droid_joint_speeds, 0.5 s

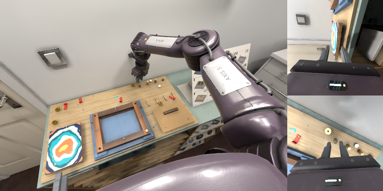R joints 95 16 -123 47 -60 23 97, 673 -199 80, 12 7 -99, 51 -86 0, 26. L joints -30 61 -69 119 84 8 -56, 278 266 50, 99 1 -16, -16 0 -99, 36. Torso joints 817. Base. Camera 126 -25 632, 58 -22 -78, -35 -94 0

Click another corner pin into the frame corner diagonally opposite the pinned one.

[-0.12, -0.04, -0.01, -0.11, 0.07, -0.01, -0.02, 0.76, 0.00, 0.00, 0.00, 0.00, 0.00, 0.00, 0.00, 0.68, 0.000, 0.000, 0.000, 0.000]
